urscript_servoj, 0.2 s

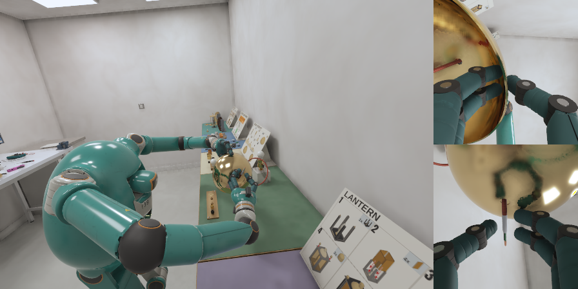R joints 82 58 -91 81 -136 -59 158, 551 -56 292, 13 95 29, -92 1 38, 18, tips 0 -18 145, 12 17 146, -12 17 146. L joints 59 60 -40 108 -46 21 -55, 521 29 348, 33 -95 0, 0 0 100, 1, tips 0 7 144, 12 -11 146, -12 -11 146. Torso joints 473. Base. Camera 453 -738 643, 1 95 -30, 99 -5 -10
servoj([1.4386, 1.0114, -1.5921, 1.4128, -2.3817, -1.0356, 2.7539]) # right
rq_move(218) # right
set_thumb([0.000, -0.018, 0.145]) # right
set_index([0.012, 0.017, 0.146]) # right
set_middle([-0.012, 0.017, 0.146]) # right
servoj([1.0383, 1.0502, -0.7004, 1.8846, -0.7984, 0.3683, -0.9634]) # left
rq_move(253) # left
set_thumb([0.000, 0.007, 0.144]) # left
set_index([0.012, -0.011, 0.146]) # left
set_middle([-0.012, -0.011, 0.146]) # left
set_torso([0.473])
set_base([0.000, 0.000, 0.0000])

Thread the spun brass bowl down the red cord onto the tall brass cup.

servoj([1.4468, 0.9994, -1.5963, 1.4087, -2.3758, -1.0264, 2.7744]) # right
rq_move(234) # right
set_thumb([0.000, -0.015, 0.145]) # right
set_index([0.012, 0.014, 0.146]) # right
set_middle([-0.012, 0.013, 0.146]) # right
servoj([1.0376, 1.0489, -0.6997, 1.8850, -0.7981, 0.3672, -0.9644]) # left
rq_move(255) # left
set_thumb([0.000, 0.000, 0.140]) # left
set_index([0.012, -0.006, 0.144]) # left
set_middle([-0.012, -0.006, 0.144]) # left
